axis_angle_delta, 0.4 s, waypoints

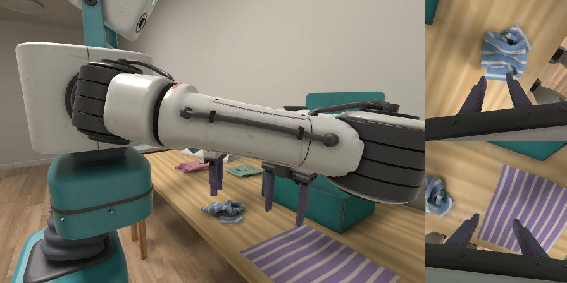R 451 -204 96, 2 7 -100, 21 -98 -6, 80. L 418 77 68, 0 1 -100, -79 -61 -1, 46. Base. Camera 3 -558 405, 52 83 -20, 85 -53 0

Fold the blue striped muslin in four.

right position: 0.0 0.0 0.0
left position: -0.4 1.2 -2.6; rotation: -0.01 0.04 -1.00 11.7
base: 0.0 0.0 0.0
